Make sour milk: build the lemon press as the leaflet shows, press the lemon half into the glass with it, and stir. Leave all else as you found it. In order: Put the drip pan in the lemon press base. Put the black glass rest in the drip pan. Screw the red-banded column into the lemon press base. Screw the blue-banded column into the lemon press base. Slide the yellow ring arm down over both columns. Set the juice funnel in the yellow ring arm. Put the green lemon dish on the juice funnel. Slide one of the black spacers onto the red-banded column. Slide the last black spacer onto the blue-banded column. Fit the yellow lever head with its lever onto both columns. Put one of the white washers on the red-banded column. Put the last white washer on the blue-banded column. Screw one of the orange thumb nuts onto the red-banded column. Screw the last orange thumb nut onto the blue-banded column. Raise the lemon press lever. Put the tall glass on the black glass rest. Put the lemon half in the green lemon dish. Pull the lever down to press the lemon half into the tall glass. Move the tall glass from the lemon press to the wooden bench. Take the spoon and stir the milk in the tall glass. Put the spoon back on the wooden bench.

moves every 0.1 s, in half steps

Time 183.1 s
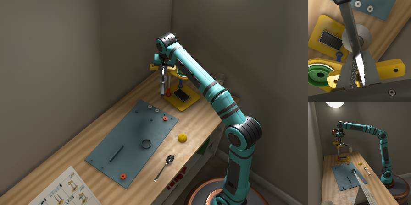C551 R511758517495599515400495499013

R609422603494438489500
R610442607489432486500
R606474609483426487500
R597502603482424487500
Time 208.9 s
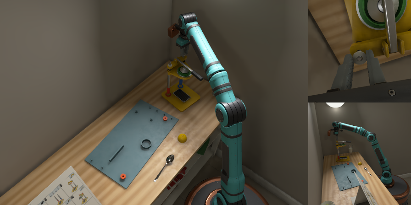C551 R543765558500600500424500435023

R500512498
R500512498
R500512498
R500510498
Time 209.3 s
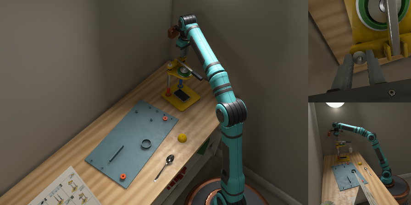C551 R543767558500600500424500435023

R500510498
R500508498
hold
hold
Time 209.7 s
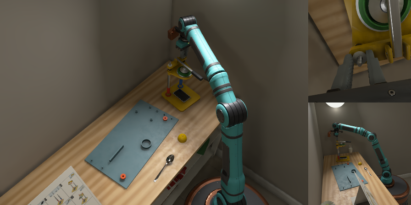C551 R543769558500600501424500435023

hold
hold
R499500496500500500513
hold
hold
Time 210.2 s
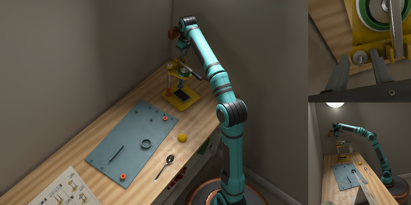C551 R543769558499600501424500435035

R499500496
R500488498
R500466498
R496444489500500498509
R489434473
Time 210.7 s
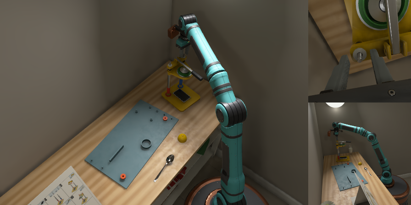C551 R543765558500600500424500435042

R476442443498500498500
R460460408
R444480378498494498500
R435496357498486498500
